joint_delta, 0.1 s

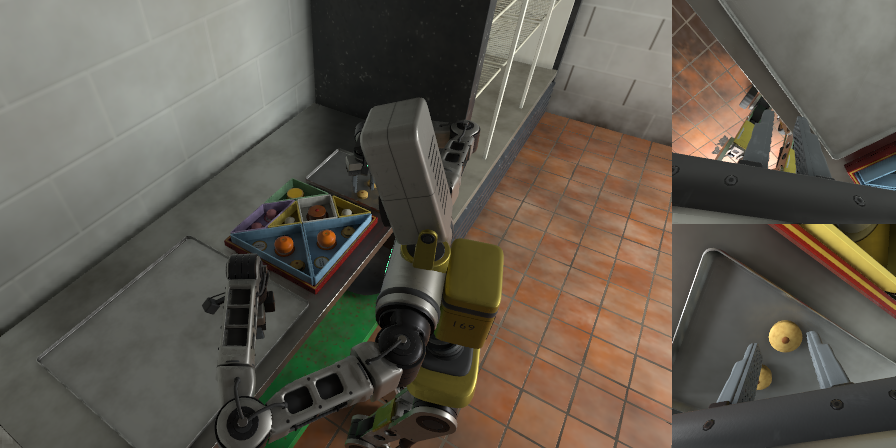R joints 85 103 -88 114 -90 87 73, 289 -480 41, 0 0 -100, 88 47 0, 47. L joints 95 48 -79 119 -80 101 97, 369 170 131, 0 0 -100, 43 -90 0, 22. Torso joints 417. Base. Camera 23 664 1031, 22 -68 -70, -96 -29 -1

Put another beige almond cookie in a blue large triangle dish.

R498500499505494497505500 B500500500
